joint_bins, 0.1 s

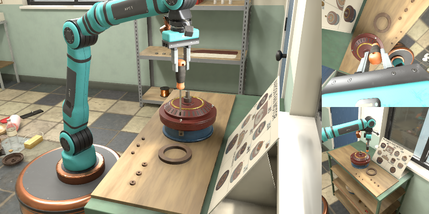R joints 28 11 66 0 103 -157, 672 -321 303, 0 0 -100, -78 -63 0, 31. Base. Camera 832 -1323 620, -21 89 -41, 98 21 -4

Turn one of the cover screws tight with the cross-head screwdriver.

128 128 128 128 128 128 0 128 128 128
